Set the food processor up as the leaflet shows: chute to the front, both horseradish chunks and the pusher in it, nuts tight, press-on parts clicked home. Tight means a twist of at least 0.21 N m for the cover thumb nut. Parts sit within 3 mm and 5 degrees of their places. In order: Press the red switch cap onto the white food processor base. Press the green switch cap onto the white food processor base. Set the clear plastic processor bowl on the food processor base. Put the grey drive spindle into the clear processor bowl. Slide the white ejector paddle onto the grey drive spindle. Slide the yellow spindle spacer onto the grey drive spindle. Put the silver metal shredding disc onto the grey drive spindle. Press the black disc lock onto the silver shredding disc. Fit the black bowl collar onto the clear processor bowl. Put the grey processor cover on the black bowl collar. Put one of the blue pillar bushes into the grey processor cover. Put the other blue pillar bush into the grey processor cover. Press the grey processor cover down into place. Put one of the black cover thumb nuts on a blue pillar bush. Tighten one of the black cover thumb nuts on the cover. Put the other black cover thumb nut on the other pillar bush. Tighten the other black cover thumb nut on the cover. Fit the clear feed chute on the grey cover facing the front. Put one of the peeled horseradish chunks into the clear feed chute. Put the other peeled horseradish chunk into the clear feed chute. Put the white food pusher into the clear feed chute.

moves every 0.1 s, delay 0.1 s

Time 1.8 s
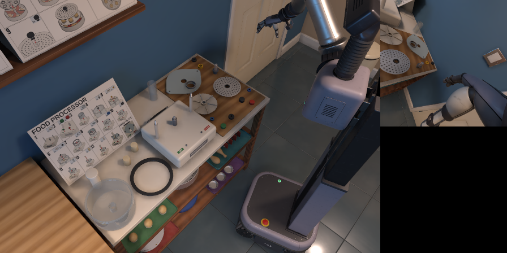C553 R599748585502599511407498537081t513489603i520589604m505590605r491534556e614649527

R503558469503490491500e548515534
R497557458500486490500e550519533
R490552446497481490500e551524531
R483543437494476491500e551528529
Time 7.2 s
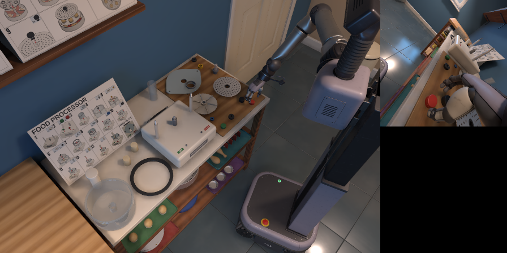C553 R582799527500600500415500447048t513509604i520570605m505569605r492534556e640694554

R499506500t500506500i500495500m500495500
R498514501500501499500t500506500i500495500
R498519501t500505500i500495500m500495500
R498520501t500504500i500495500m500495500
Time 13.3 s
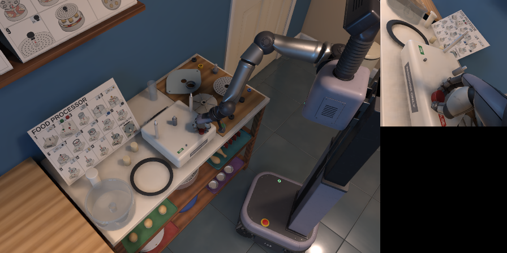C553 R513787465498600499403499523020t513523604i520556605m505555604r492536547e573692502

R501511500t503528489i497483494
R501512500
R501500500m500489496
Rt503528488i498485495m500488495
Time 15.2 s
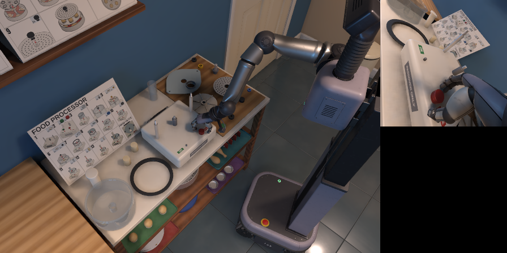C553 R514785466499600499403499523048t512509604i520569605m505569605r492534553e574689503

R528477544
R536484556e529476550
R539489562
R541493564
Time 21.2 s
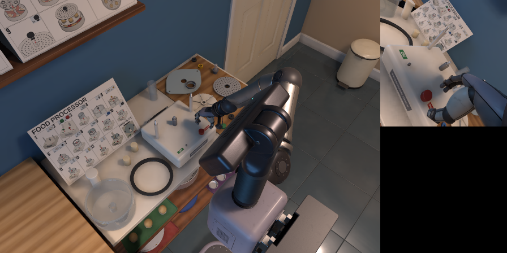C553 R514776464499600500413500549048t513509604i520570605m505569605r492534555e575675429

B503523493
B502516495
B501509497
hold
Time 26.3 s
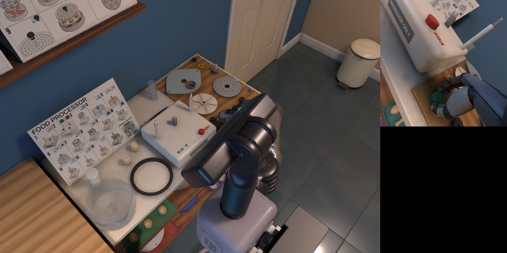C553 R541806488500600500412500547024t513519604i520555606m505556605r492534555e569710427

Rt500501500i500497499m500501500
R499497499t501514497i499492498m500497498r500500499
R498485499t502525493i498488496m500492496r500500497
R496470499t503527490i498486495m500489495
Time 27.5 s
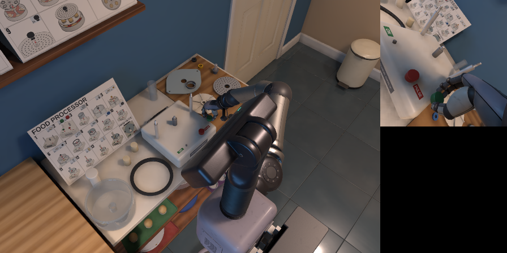C553 R518780478500600500412500547019t512521604i521553605m504554604r492534549e569683426

R450491447
R454496443m501487495r500501499
R459501441
R464505442
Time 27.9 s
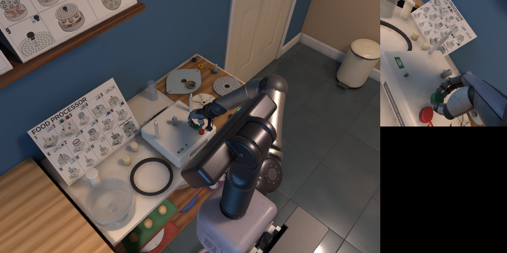C553 R501778458500600500412500548020t512521604i521553605m505554605r492536547e564677426

R473510451
R482512464
R490510478
hold
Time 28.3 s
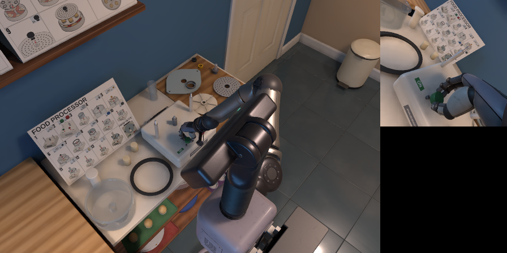C553 R496782448500600500412500548020t513521604i521553605m505554605r492536547e561678427

hold
hold
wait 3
R499501500
R499503500501500500500
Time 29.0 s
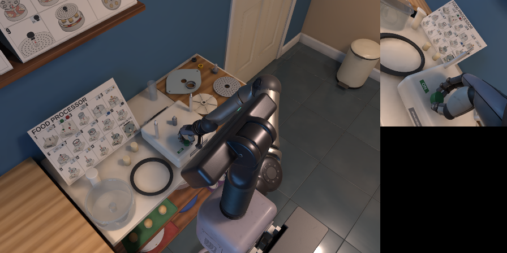C553 R496782447500600500412500547020t513521604i521553605m505554605r492536547e561679427

R499505500501500501500
R499506500
R499506499
R499505499
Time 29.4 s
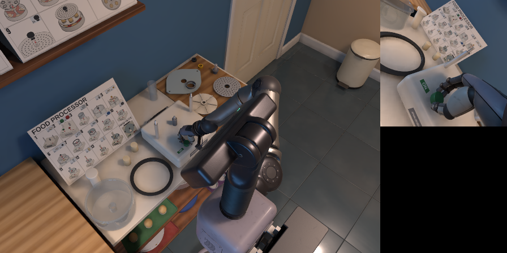C553 R495784447499600501412499547020t513521604i521553605m505554605r492536547e561681428

R499505499
R500506499t505529488i496483493
R500506499
R500507499
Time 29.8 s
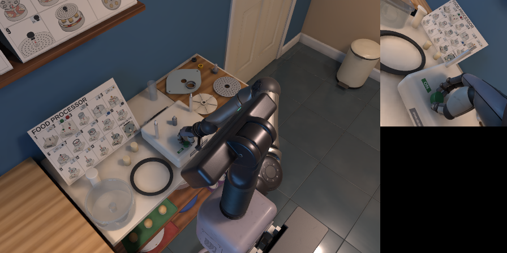C553 R495786447499600501412499547020t513521604i521553605m505554605r492536547e561683428

R500507499
R500510499
R500511499
R499499500
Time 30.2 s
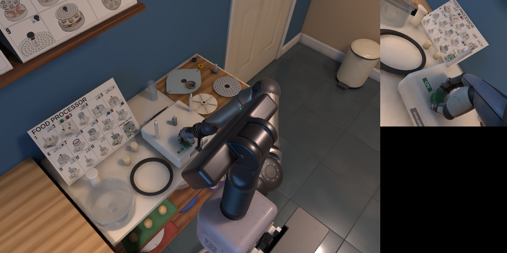C553 R495787447498600501412498547019t514521604i520553605m505553604r492536547e561685429

R500497499
hold
hold
hold
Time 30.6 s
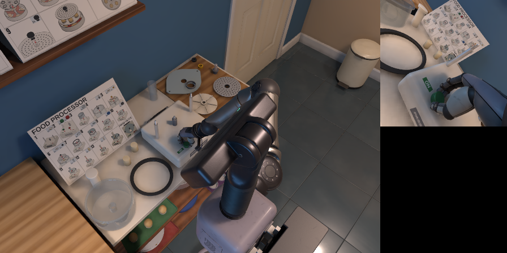C553 R495787447499600501412498547020t514521604i520553605m505553604r492536547e561684428

hold
R500498498t502522493i498488496m500492497
Rt500507499i499497499m500498499
Rt500499500i500501500m500501500
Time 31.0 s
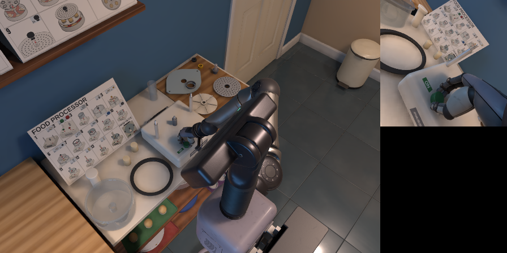C553 R495787447499600501412498547021t514520604i521553605m505554605r492536547e561684428

Rt500498500i500502500m500502500
Rt501497500i500503500m500503500
Rt501496500i500505500m500504500
Rt500489500i499513500m500514500r500499504
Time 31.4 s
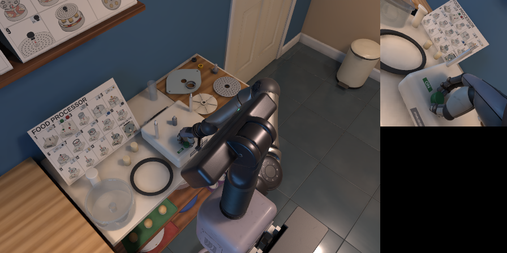C553 R495787447499600501412499547028t514517604i521557605m505557605r492536547e561684428

R499496500t499485500i499519500m500519500
R499484499500499500500r500499505
R496469496m500508500r500499504
R487457488500497500500t499498500r500499504
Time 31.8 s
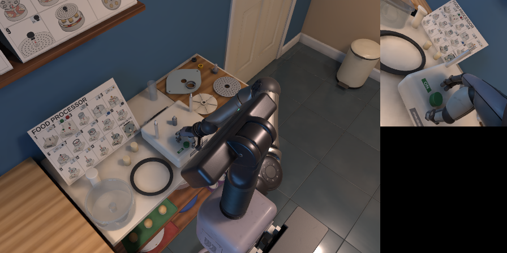C553 R495783447499600500412499547060t513503605i520576606m505576605r492534553e561680428

R476453478500496500500
R464459468500496499500
R455468461500495499500
R450479456500495499500
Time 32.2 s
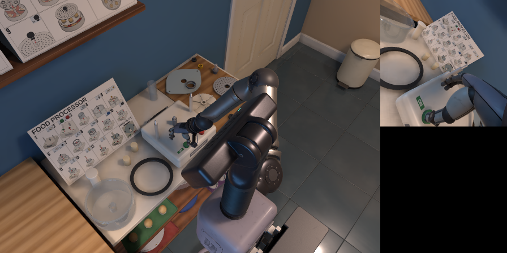C553 R486770439499600501410499543061t513502605i520576605m505576605r492534555e552667424

R447487453500495500500e450486490
R446494451500495500500e447493490
R446498451500495500500e445498488
R445501451500495500500e443501485
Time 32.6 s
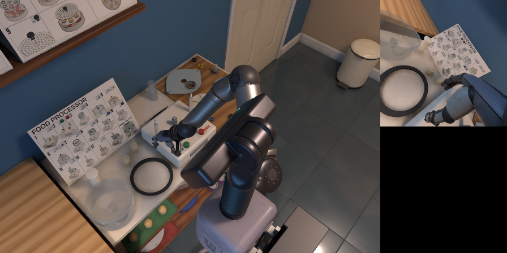C553 R467767422499600501407499537061t513502605i520576605m505576605r492534555e535663420

R445503450500495500500e443503481
R445505450500495500500e443506477
R445507450500495500500e443508473
R445509450500495500500e445510470
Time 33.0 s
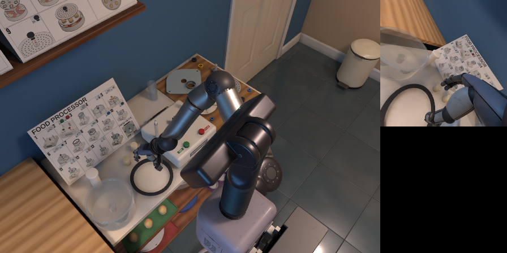C553 R452768409500600501406500533061t513502605i520576605m505576605r492534555e517664413

R446511450500495500500
R446512451500495500500
R447514451499495500500
R448516453499495500500
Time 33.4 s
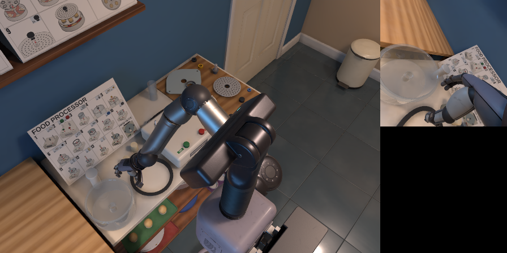C553 R433773392501600500404501527061t513502605i520576605m505576605r492534555e500668400

R452519456500495501500e462526462
R462520464500496501500e473529476
R473519474500497501500e483530490
R485513485e492521498
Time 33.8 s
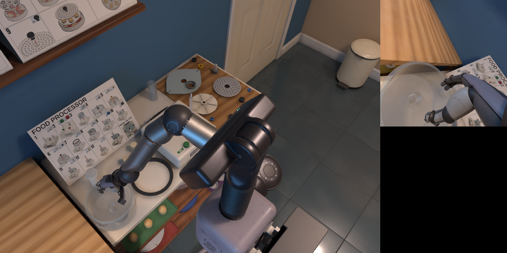C553 R422778381500600500403500524061t513502605i520576605m505576605r492534555e490676390

R493507493e496512500
Re499506502
hold
hold
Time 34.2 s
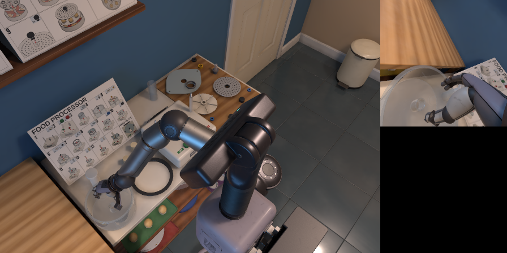C553 R420780380500600500403500523061t513502605i520576605m505576605r492534555e489679390

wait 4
R501500499
hold
hold
hold
R501514501t500504500i500496500m500495500
R501528502
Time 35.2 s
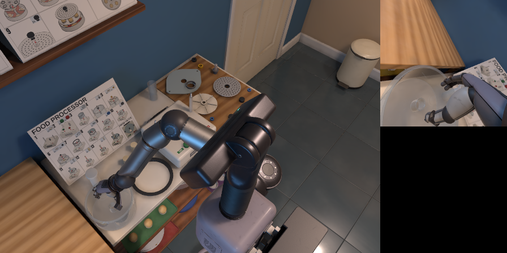C553 R420781380500600500403500523061t513502605i520576605m505576605r492534555e489680391

R502538502t500504500i500496500m500495500
R501541501t500504500i500496500m500495500
R502539500500500500500t500504500i500495500m500495500
R501537499t500504500m500495500
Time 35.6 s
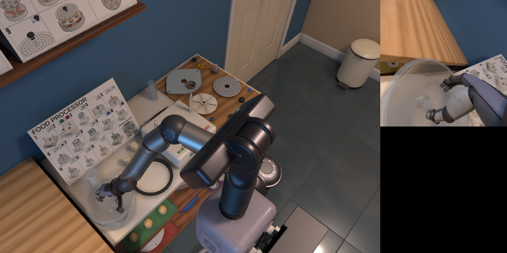C553 R421793380500600500403500523048t513508605i520570605m505568605r492534555e488692392

R501533499t500504500i500495500m500495500
R501529499500500500500t500504500i500495500m500495500
R501520500t500504500i500495500m500495500
Rt500504500i500495500m500495500
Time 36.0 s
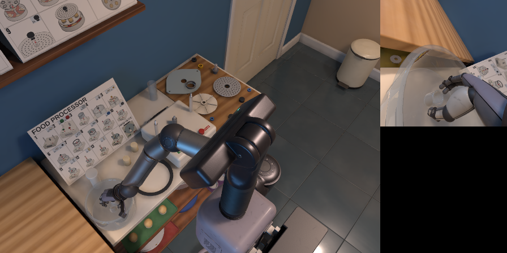C553 R421802380500600500403500523039t513512605i520564606m505563605r492534555e487701392

Rt500504500i500494500m500495500
Rt500505500i500494500m500495500
Rt500505500i500499500m500501500
Rt500505500
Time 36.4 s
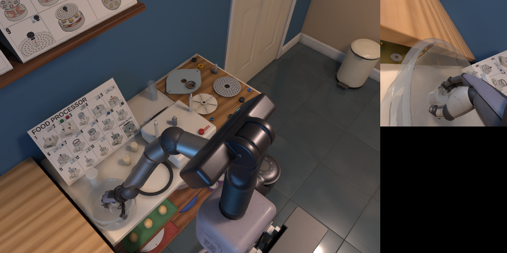C553 R421804380500600500403500523028t513517605i520559606m505558605r492534555e487702392

Rt500503499i500497499m500498499
Rt501511497i499492498m500493498r500500498
Rt501518495i499488497m500489497
R500497500t502521494i499488497m500490497r500500497
R503485501500501500500
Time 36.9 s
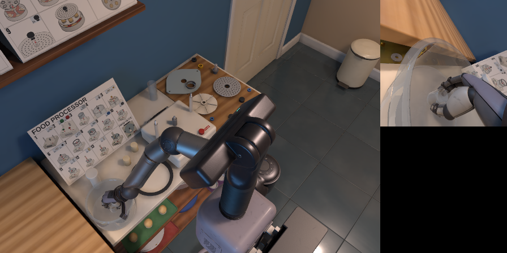C553 R421804380500600500403500523025t512520604i520557605m505557605r492534553e487702392

R507471504t502514496i499492498m500494498r500500498e505473510
R517457512500502500500t502515496m500493498r500500498e513460521
R527448520500503500500t502518495i498490497m500492497r500500498
R534446528500503500500t502520494i498489497m500491497r500500498
